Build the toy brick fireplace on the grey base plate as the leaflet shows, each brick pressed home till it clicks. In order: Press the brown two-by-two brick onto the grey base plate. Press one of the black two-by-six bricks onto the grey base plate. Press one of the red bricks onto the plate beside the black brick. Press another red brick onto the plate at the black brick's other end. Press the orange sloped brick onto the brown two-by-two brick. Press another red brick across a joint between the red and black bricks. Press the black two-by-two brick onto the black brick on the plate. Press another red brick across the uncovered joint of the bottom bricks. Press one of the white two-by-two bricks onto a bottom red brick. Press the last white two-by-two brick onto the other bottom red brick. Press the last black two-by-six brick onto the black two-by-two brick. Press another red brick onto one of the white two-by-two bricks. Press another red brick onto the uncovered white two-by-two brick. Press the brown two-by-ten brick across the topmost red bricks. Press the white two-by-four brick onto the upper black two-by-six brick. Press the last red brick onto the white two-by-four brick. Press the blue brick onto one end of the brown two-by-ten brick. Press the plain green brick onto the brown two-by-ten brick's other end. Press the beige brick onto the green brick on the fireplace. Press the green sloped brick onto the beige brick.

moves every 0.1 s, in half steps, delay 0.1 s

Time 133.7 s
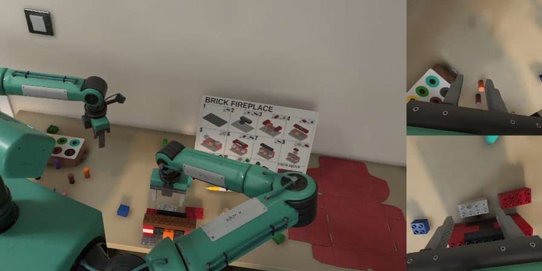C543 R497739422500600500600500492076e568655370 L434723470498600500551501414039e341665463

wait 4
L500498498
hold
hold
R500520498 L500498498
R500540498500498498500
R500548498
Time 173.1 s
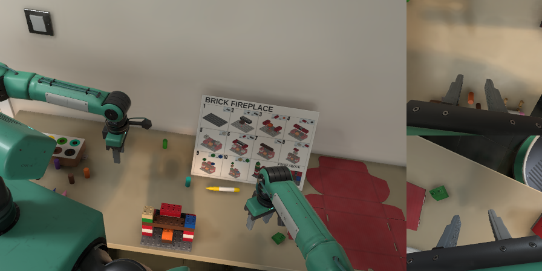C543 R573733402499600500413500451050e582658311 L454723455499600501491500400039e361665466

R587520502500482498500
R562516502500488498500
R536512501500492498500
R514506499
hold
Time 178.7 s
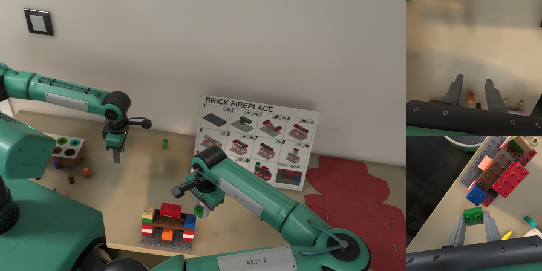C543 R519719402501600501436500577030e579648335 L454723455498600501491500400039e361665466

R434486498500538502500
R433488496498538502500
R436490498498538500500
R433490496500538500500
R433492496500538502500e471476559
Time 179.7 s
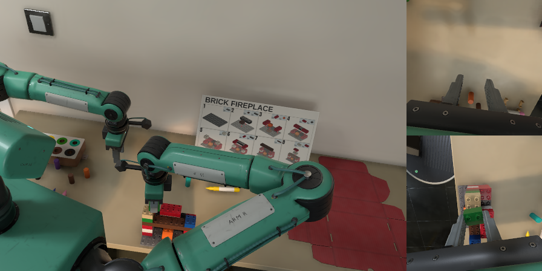C543 R486716402501600500501500600030e566637365 L454723455499600501491500400039e361665466

R488500497
R496500498500504502500
hold
R500498498500500500500
R500500498
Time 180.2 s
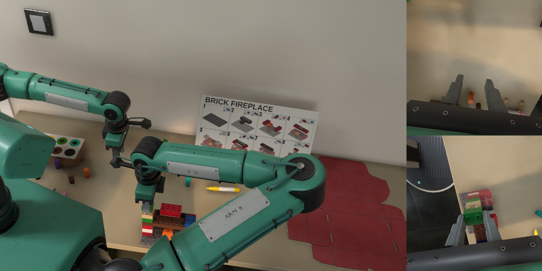C543 R484716402501600500509500600030e565637366 L454723455499600501491500400039e361665466

R500508498
R500516498498500500500
R500518498
R498514500
hold
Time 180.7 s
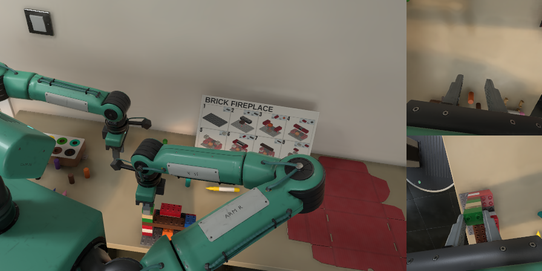C543 R484720402501600499509501600030e565639368 L454723455499600501491500400039e361665466

hold
R500500498
hold
R500502498
R498506498
R498512496
R500516496
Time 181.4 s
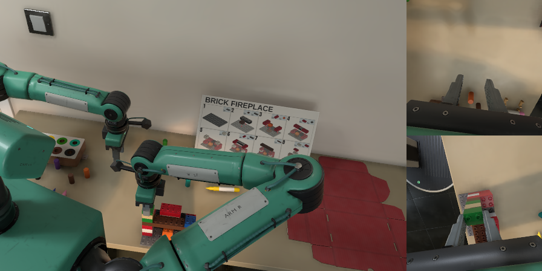C543 R484721402501600500509500600030e565639368 L454723455499600501491500400039e361665466

R500516496
R500516496
R500516496498500498500
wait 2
R498508496500500500500
R498500498
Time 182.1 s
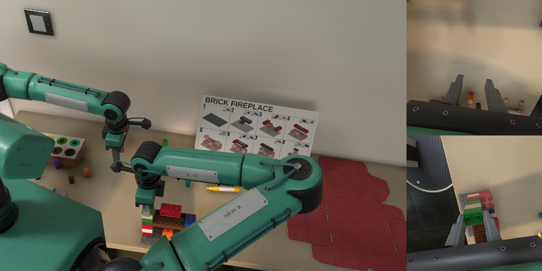C543 R484721402501600500509500600030e565639368 L454723455499600501491500400039e361665466

R498498498e496494502
R498498498500500500510
R498498496500500500509
hold
hold
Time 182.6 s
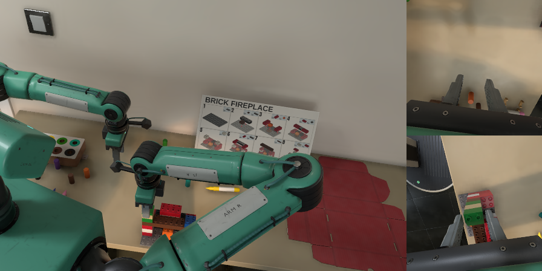C543 R484721402501600499509500600039e565638368 L454723455499600501491500400039e361665466

R498496500
R498484500
R500470500
R508462501500504500500
R521458506500508500500
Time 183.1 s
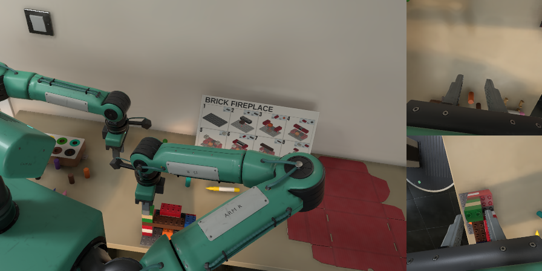C543 R484717402501600500509500600039e565637367 L454723455499600501491500400039e361665466

R542458516500516500500
R559456525500524500540
R571456528500530500500
R577458531500532498500
R581458533500534498500e517496450
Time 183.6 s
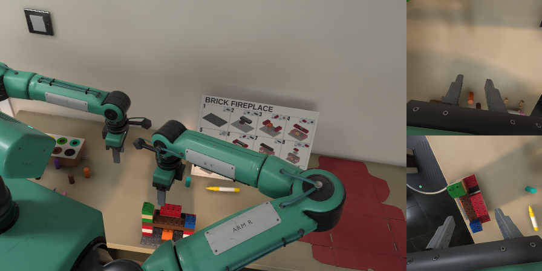C543 R499705408501600499529501596079e570635355 L454723455499600501491500400039e361665466

R579460531500534500500e512496457
R573460529502532500500
R565464526500528498500
R548470520500520498500
R529476511500512498500
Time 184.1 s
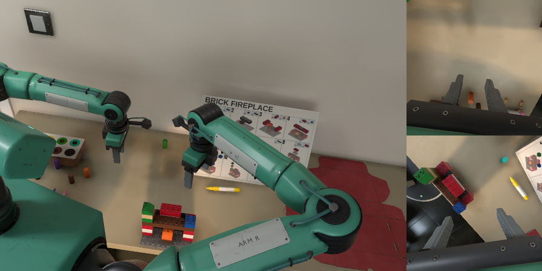C543 R519695416500600499556501583079e574634342 L454723455499600501491500400039e361665466

R511486505
hold
R498498498
hold
hold
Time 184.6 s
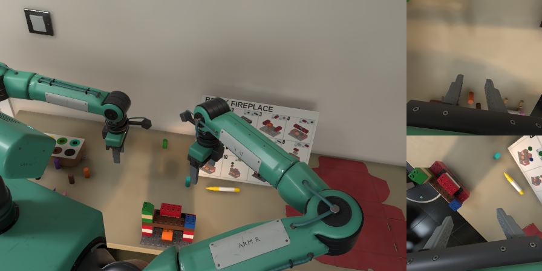C543 R521693417501600499558500582079e574634342 L454723455499600501491500400039e361665466

hold
hold
hold
hold
hold
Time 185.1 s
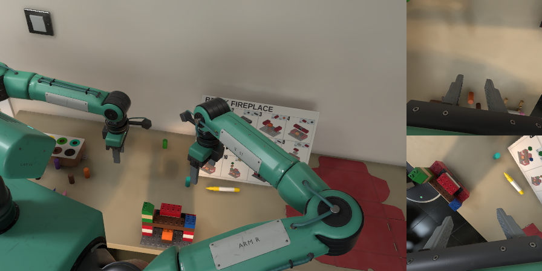C543 R521693417501600499558500582079e574634342 L454723455499600501491500400039e361665466

done
